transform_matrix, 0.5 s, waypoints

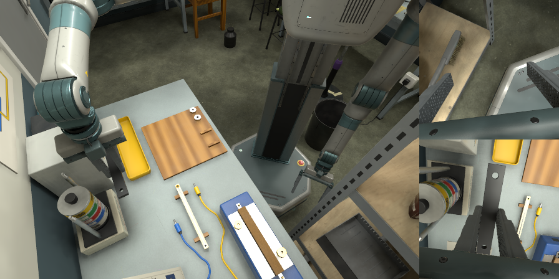R 604 -486 1105, 0 0 -100, -67 74 1, 25. L 239 188 459, 46 -12 -88, -22 -97 1, 128. Base. Camera 827 -157 1667, -55 -16 -82, -26 97 -2
right matrix: -0.742 -0.670 -0.005 0.604 -0.670 0.742 0.005 -0.486 0.000 0.006 -1.000 1.105; gripper: 0.025
left matrix: 0.859 -0.225 0.460 0.239 -0.192 -0.974 -0.117 0.188 0.474 0.013 -0.880 0.459; gripper: 0.128
base: 0.000 0.000 0.000

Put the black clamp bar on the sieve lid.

right matrix: -0.743 -0.669 0.002 0.693 -0.669 0.743 -0.003 -0.566 0.001 -0.003 -1.000 1.139; gripper: 0.015
left matrix: 0.859 -0.225 0.460 0.239 -0.191 -0.974 -0.119 0.188 0.475 0.014 -0.880 0.459
